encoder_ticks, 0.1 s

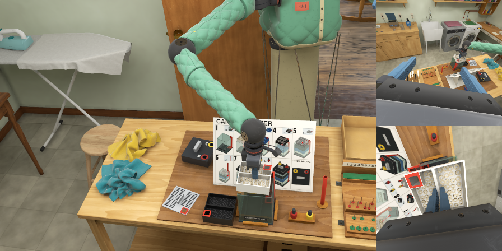R joints 86 48 -97 79 -94 77 -43, 924 -395 225, 6 -1 -100, 96 -26 6, 6. L joints 66 39 -26 133 -119 90 26, 666 133 705, 75 -51 -43, -61 -78 -14, 110. Torso joints 813. Base. Camera 1973 -524 1394, -76 -6 -64, 3 99 -14
3027,2591,945,2948,984,2919,1559,6,2804,2488,1756,3560,698,3070,2344,110,813,0,0,2048

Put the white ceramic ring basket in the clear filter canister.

3025,2587,945,2945,983,2917,1560,0,2804,2488,1756,3560,698,3070,2344,110,813,0,0,2048
